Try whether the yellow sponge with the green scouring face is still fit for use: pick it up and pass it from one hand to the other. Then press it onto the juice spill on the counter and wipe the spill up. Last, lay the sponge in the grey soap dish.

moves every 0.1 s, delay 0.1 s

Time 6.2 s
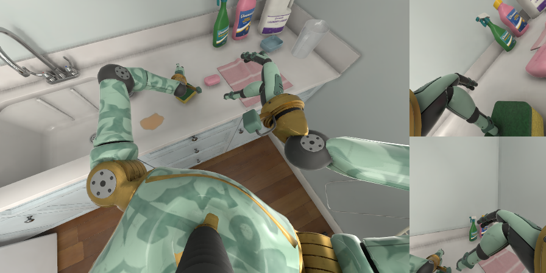C567 R518559309441555558539456581080t512493604i518585605m503586606e580529239 L472628377492590543516544412080t512510603i518411604m503410605e446563309

R514531501500491486500 L526501476498500500500t502503499
R514530501500490486500 L526502477497499500500t502503499
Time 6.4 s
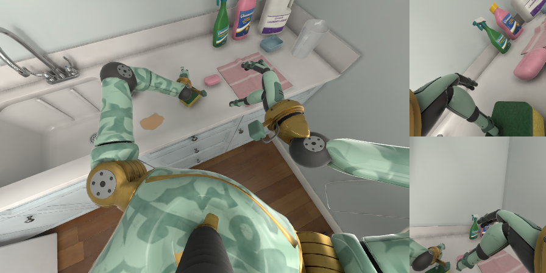C567 R521566310442561555529452583080t512493604i518585605m503586605e584533240 L478628373493590542516543411080t512511603i518411604m503410605e448562310

R514530501501490487500 L525502477497500500500
R515530502501491487500 L526501476
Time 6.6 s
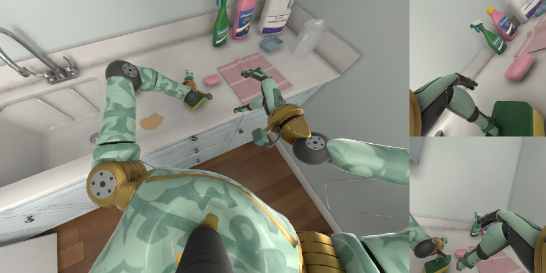C567 R524573310445566551517449585080t512493604i518585605m503586605e587537240 L483628368493591540516541410080t513511603i518411604m503410605e451561310

R515530502500491486500 L526501476498500499500
R514530501500491486500 L524499478497500499500t502502499
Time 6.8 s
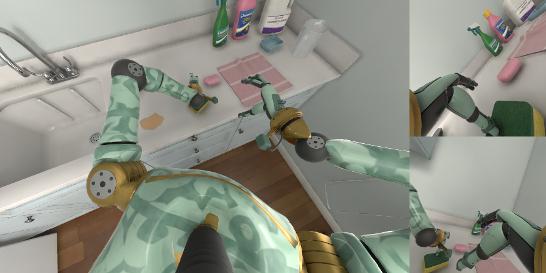C567 R527580311448571547506448585080t512493604i518585605m503586605e589541240 L489628363493592539516540410080t513512603i518411604m503410605e455560310

R514530501501491486500 L516490484
R513530502501491487500 L508480490499501500500
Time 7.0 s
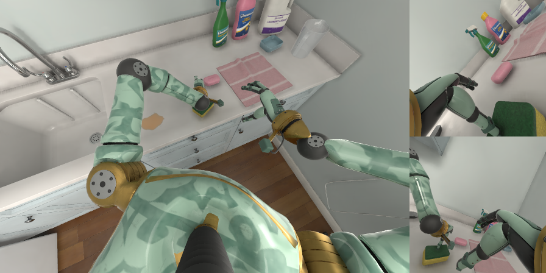C567 R531588311454577544491447584080t512493604i518585605m503586605e592545240 L494626359494593537516538409080t514513602i518411604m503410605e459558310

R512530502500491487500 L498473493499505500500t499499501
R511529502500491486500 L490471493499510499500t498497501e472481493
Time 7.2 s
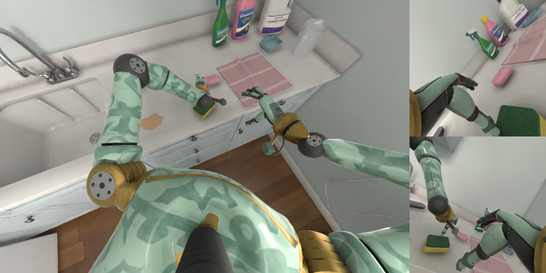C567 R533595312459581541480448583080t512493604i518585605m503586605e592548241 L494621357495593537513537408080t514513602i518411604m503410605e456554309

R507528503501491486500 L483475492498514499500e462485490
R501527505501491486500 L480481490498517500500
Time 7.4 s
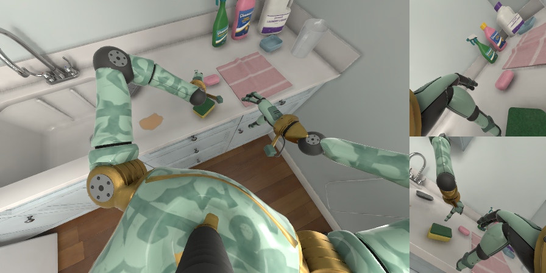C567 R536601313465585539469450581080t512493604i518585605m503586605e593550243 L491614356499593536504536407080t513511603i518411604m503410605e447550306

R494525507500491486500 L480483490498518500500
R487523510500491486500 L481484490497518499500
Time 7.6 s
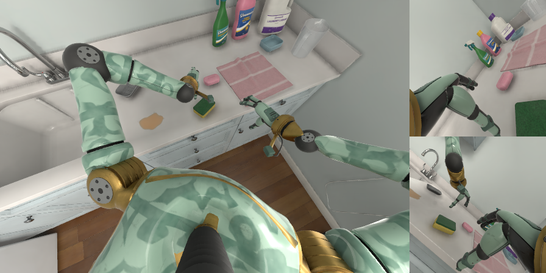C567 R536606314470588538461453579080t512493604i518585605m503586605e593551245 L488611354503594535494535407080t513511603i518411604m503410605e442548305

R478520513501491487500 L481484490497518499500
R469516515501491487500 L481484490498518500500
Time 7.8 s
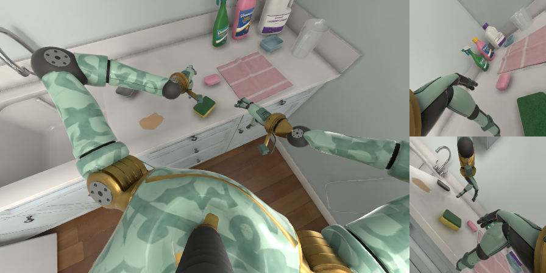C567 R532612318478591536448458574080t512493604i518585605m503586605e586550254 L483607352510595531478533408080t513511603i518411604m503410605e428547297

R462512516501492488500 L482484489498518500500
R458508517501493490500 L483484489497518500500
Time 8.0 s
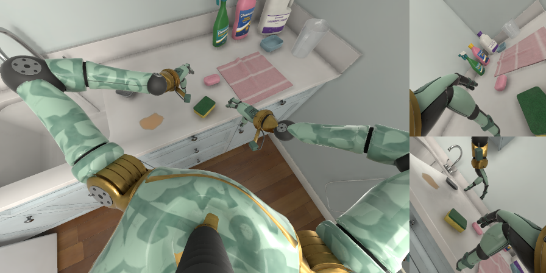C567 R526615320483592535441462572080t512493604i518585605m503586605e582549258 L481605350513595529468532411080t513511603i518411604m503410605e424546294

R456505517501493491500 L484483488497519500500
R456503517501494491500 L485483489498518499500
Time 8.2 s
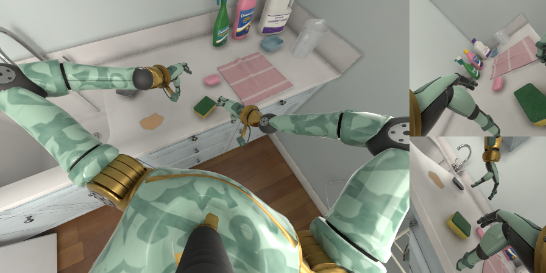C567 R517616324488593534435467568080t512493604i518585605m503586605e572547265 L477601347517596524456529415080t513511603i518411604m503410605e420545287

R459503516501495492500 L484482490499517499500
R463502514501495494500 L485482491499516499500
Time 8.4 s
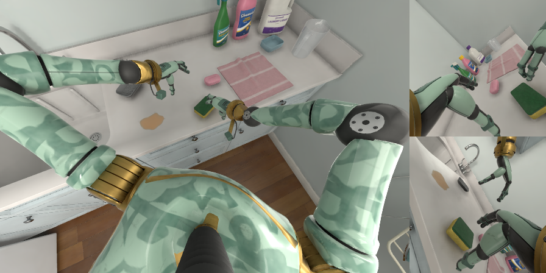C567 R508617328493594534429471565080t512493604i518585605m503586605e561546270 L474598345521596521445529422080t513511603i518411604m503410605e421538282

R472501510501496496500 L489486492499513500500
R481500506501497497500 L494492493498509500500
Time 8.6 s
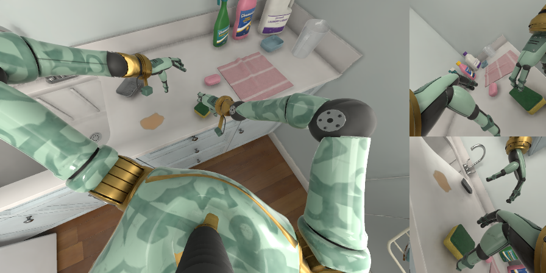C567 R500618332496594534426474562080t512493604i518585605m503586605e551546273 L471594344524595518437529428080t513511603i518411604m503410605e428529279

R490500502 L497497495
hold
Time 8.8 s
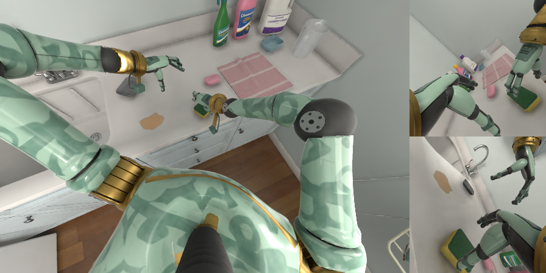C567 R496618333498594534424476560080t512493604i518585605m503586605e544547273 L469592343525596515433528431080t513511603i518411604m503410605e432526278

hold
R501499498
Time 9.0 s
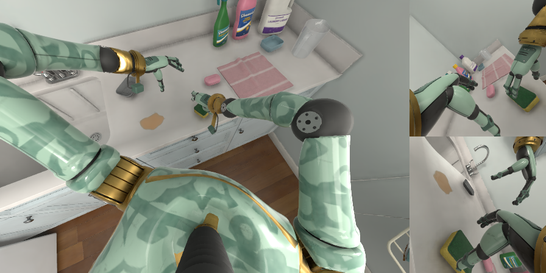C567 R496618333498594535424476560080t512493604i518585605m503586605e544547273 L469593343525596515433528431080t513511603i518411604m503410605e432526278

hold
hold
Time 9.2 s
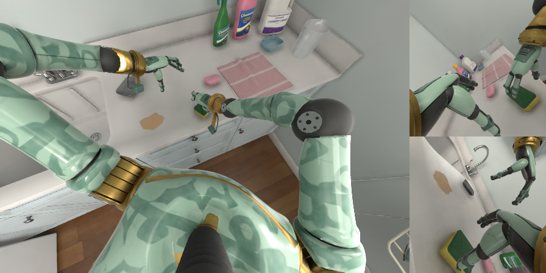C567 R496618333497594535424476560080t512493604i518585605m503586605e544547273 L469593343525596515433528431080t513511603i518411604m503410605e432526278

R502500497 L501500497
hold
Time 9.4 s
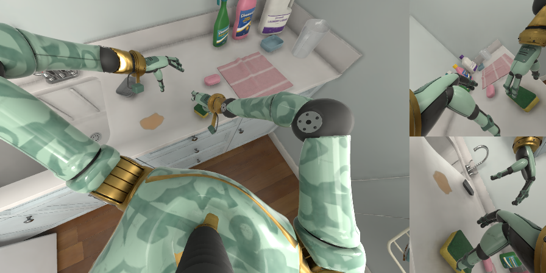C567 R496618333497594535424475560080t512493604i518585605m503586605e544547273 L469593343525596515433528431080t513511603i518411604m503410605e432526278

L501499497
R501499498
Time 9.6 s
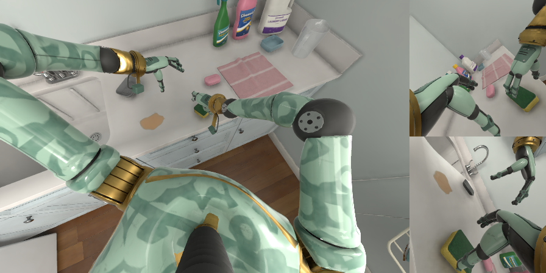C567 R496618333497594535424475560080t512493604i518585605m503586605e544547273 L470593342525596515433528431080t513511603i518411604m503410605e432526278

hold
L501500498
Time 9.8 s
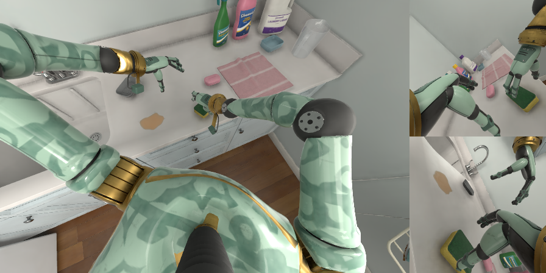C567 R496618333497594535424475560080t512493604i518585605m503586605e544547273 L470592342525596515433528431080t513511603i518411604m503410605e432526278

R500504500
R499511503500501499500
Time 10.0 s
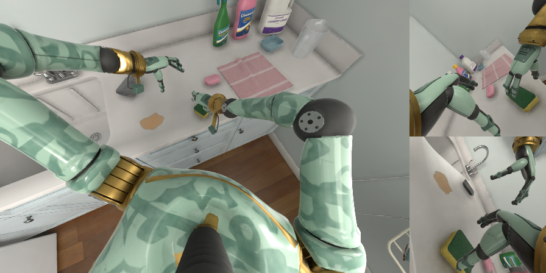C567 R496618333497594535424475560080t512493604i518585605m503586605e544547273 L470593342525596515433528431080t513511603i518411604m503410605e432526278

R498518506
R498523508500501500500
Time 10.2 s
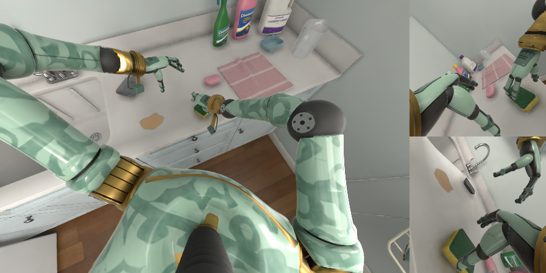C567 R496623335498594535424476561080t512493604i518585605m503586605e543551275 L470593342525596515433528431080t513511603i518411604m503410605e432526278

R499524508
R500521506
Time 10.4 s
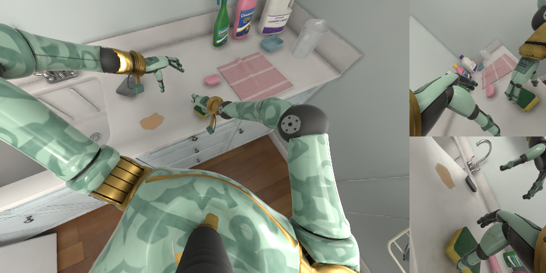C567 R495628337498594534425476561080t512493604i518585605m503586605e542557276 L470593342525596515433528431080t513511603i518411604m503410605e432526278

R500516504
R501513503
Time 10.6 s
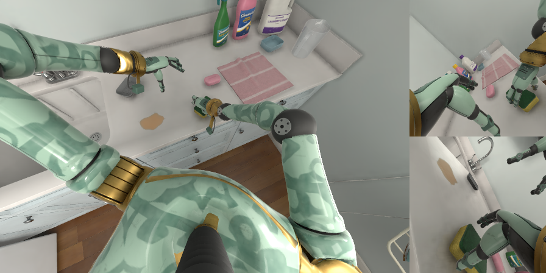C567 R495632338498594534425476561080t512493604i518585605m503586605e541561277 L470593342525596515433528431080t513511603i518411604m503410605e432526277

R501509501
hold
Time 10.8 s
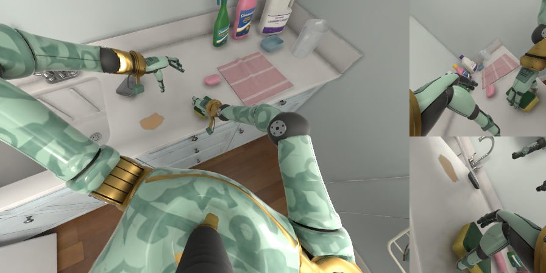C567 R495634339498594534425476561080t512493604i518585605m503586605e541563277 L470593342525596515433528431080t513511603i518411604m503410605e432526277

hold
hold
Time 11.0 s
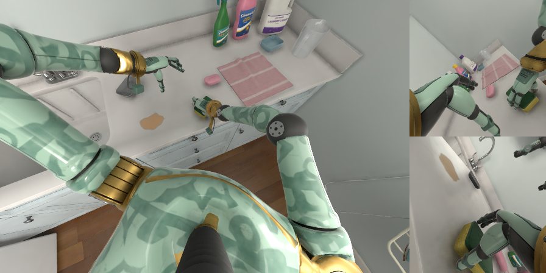C567 R495635339498594534425476561080t512493604i518585605m503586605e541564278 L470592342525596515433528431080t513511603i518411604m503410605e432526277

R501500498
Rt500506500i500494500m500496499 L501500498500501500500t500497501
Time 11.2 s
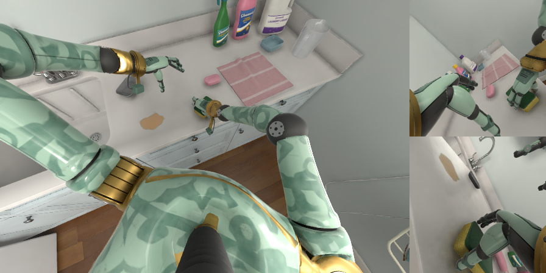C567 R495635339498594535425476561080t512493604i518585605m503586605e541564278 L470593342525596515433528431080t513511603i518411604m503410605e432526277

Rt500513500i500487500m500489499 L502500498t500493502i500503501m500502500
Rt500512500i500488500m500488500 L503500497500501500500t500498501i500501500m500501500
